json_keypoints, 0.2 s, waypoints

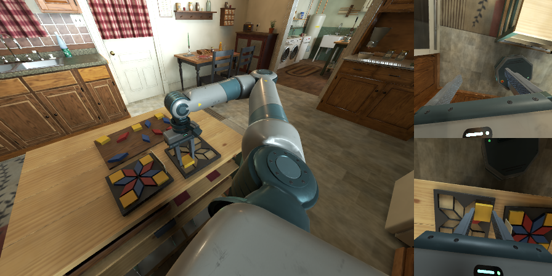R 381 -363 72, -1 0 -100, 35 94 0, 50. L 377 438 259, 0 0 -100, 0 -100 0, 128. Base. Head -59 41. Camera 97 -72 537, 39 -64 -66, -85 -52 0
{"right": {"points": [381.6, -363.4, 191.6, 368.7, -395.7, 71.6, 393.2, -330.5, 71.6]}, "left": {"points": [377.0, 438.5, 378.6, 376.8, 364.4, 258.7, 376.7, 512.4, 258.5]}, "base": [0.0, 0.0, 0.000], "head": [-1.021, 0.714]}

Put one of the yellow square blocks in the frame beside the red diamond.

{"right": {"points": [376.5, -364.9, 176.8, 365.1, -392.9, 56.8, 386.3, -336.2, 56.8]}, "left": {"points": [377.0, 438.7, 378.4, 377.0, 364.6, 258.5, 376.8, 512.6, 258.4]}}
